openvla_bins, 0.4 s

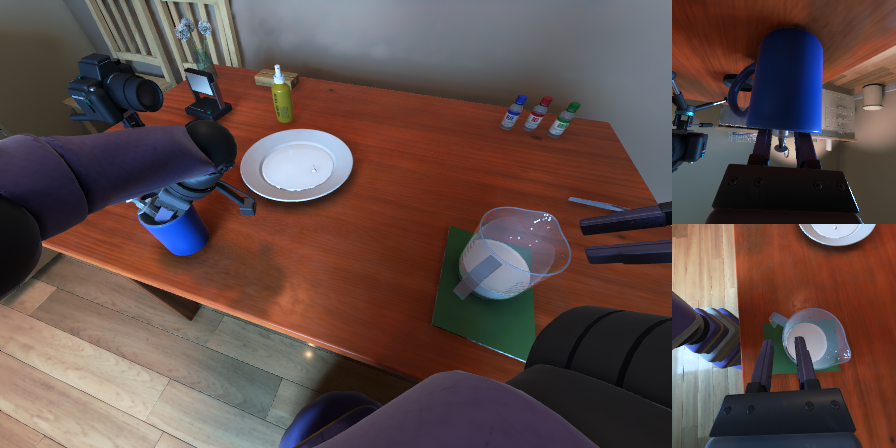R 260 15 249, -66 19 72, 35 -78 52, 24. L -282 -25 426, -69 41 60, -6 79 -61, 23. Camera 1164, 0 -61 -79

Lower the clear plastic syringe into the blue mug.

128 128 128 128 128 128 90 150 108 100 128 128 128 155
